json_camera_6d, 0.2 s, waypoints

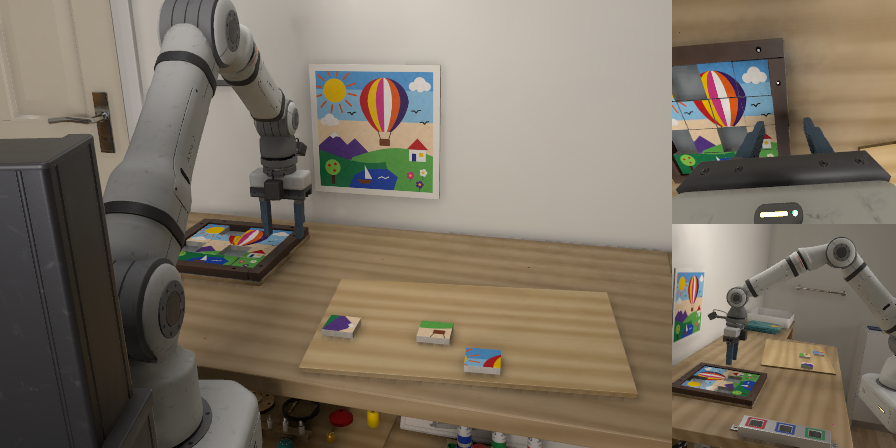R -103 13 1444, 4 94 35, 95 8 -31, 55. Base. Camera 561, -4 -94 -34
{"arm": {"position": [-0.103, 0.013, 1.444], "rotation": [0.312, -0.342, 0.886, 0.949, 0.076, -0.305], "gripper": 0.055}, "base": [0.000, 0.000, 0.000]}

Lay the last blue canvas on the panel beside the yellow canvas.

{"arm": {"position": [-0.037, 0.039, 1.351], "rotation": [0.331, -0.335, 0.882, 0.943, 0.079, -0.324], "gripper": 0.055}, "base": [0.000, 0.000, -0.001]}
